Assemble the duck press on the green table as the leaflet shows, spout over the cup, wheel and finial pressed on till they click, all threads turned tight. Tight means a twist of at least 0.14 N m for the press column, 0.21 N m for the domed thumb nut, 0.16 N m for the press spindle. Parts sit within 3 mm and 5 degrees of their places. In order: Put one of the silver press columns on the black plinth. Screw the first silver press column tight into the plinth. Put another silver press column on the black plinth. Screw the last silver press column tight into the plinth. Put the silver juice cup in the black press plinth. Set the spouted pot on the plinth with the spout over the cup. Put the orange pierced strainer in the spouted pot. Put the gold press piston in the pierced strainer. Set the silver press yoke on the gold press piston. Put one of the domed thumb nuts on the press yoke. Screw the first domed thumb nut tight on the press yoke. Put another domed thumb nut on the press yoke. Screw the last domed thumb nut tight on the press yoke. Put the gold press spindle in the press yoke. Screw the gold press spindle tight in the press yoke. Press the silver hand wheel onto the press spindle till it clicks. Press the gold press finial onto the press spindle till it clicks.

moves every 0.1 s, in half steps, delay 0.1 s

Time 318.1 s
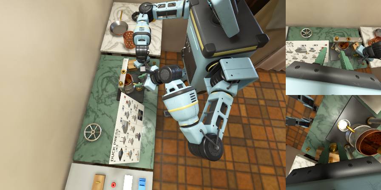C568 R497711391500600500430500429027e506652467 L493651333437574522533500594042e561633255

R443416500500422500500
R433426509500420500500
R425438519500422500500
R421456528500428500500
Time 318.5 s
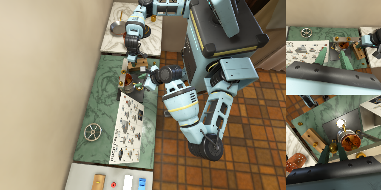C568 R483693392501600500481500402027e505641466 L494651332437574522533500594042e561633255

R426472532500434500500
R443488527500452502500
R466496517500470502500
R484500509500484500500
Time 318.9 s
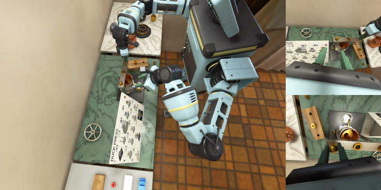C568 R469688398501600500523500403027e505637466 L493651333437574522533500594042e561633255

hold
hold
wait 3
R502502500
R504506501502500502500
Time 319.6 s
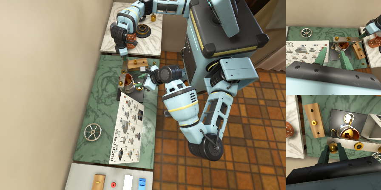C568 R468688399501600500527500404027e505637466 L493651333437574522533500594042e561633255

R504508501
R504508501
R502508502
R500510502
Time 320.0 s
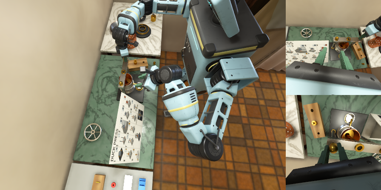C568 R469690399500600501527501404027e505638467 L493651333437574522533500594042e561633255

R500510500
R500510498
R500510498
R500510500
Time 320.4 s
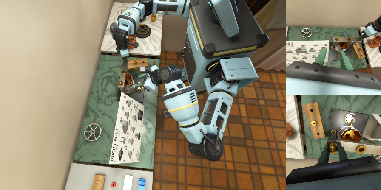C568 R469693399500600501527501404027e505639467 L493651333437574522533500594042e561633255

R500508500
R500510500
R500500500
hold
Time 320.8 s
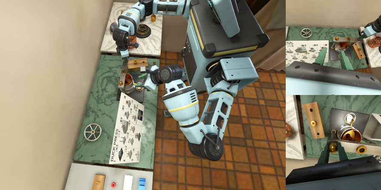C568 R469693399500600501527501404026e505639467 L494651333437574522533500594042e561633255

hold
hold
hold
hold
R500500500500546500507
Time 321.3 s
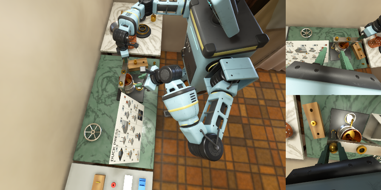C568 R469693399500600501527501404026e505639467 L494651333437574522533500594042e561633255

R500500500500592500500
R500500500500608500500
R500500500500610500500
R500500500500610500500
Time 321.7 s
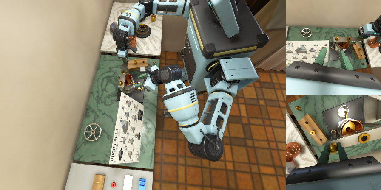C568 R469693399500600501464501407027e505639467 L493651332437574522533500594042e561633255

R500500500500610502500
R500500502500610502500
R502500502500610500500
R502500502500610500500
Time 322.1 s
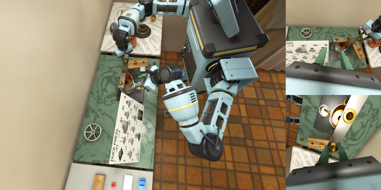C568 R469693399500600501407500464027e505640467 L493651332437574522533500594042e561633255

R502500502500610500500
R502500502500610500500
R502500502500610500500
R504500501500610500500
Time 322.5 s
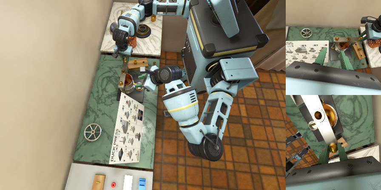C568 R468693399500600501407499536027e505641467 L493651332437574522533500594042e561633255

R502500500500610500507
R502500500500608500500
R502500500500608500500
R502500500500610500500
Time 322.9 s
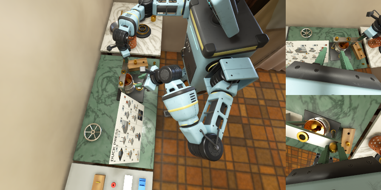C568 R469693399500600501473499596026e505642467 L493651332437574522533500594042e561633255

R502500500500604500500
R502500500500580500500
R502500500500552500500
R502500500500538500500
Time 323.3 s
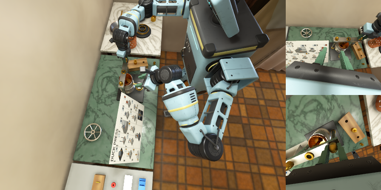C568 R469693399500600501535499594026e505643467 L493651332437574522533500594042e561633255

R502500500500536500500
R502500500500536500500
R502500500500540500500
R502500500500566500500
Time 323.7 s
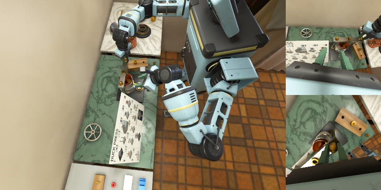C568 R469693399500600501561500579026e505643466 L493651332437574522533500594042e561633255

R502500500500594500500
R502500500500606500500
R502500500500602500500
R502500500500564500500
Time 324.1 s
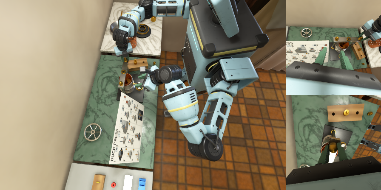C568 R469693399500600501596500528026e505644466 L493651332437574522533500594042e561633255

hold
R502500500500504500500
hold
hold
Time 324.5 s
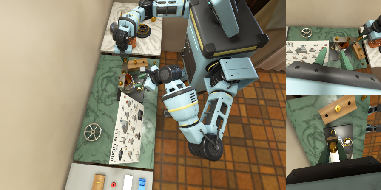C568 R469693399500600501600500499026e505645466 L493651333437574522533500594042e561633255

R502500500500498500513
hold
hold
hold
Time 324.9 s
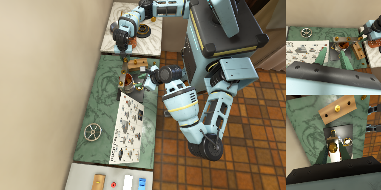C568 R469693399500600501600500499039e505645466 L493651333437574522533500594042e561633255

R500500500500492500500
R498500500500452500500
R498500498500408500500
R498500498500390500500
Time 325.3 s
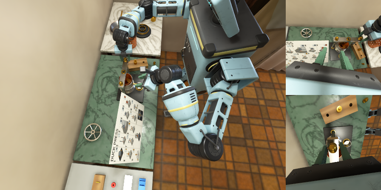C568 R469693399500600501599500515039e505645466 L493651333437574522533500594042e561633255

R500500500500386500500
R500500500500386500500
R500500500500386500500
R500500500500384500500
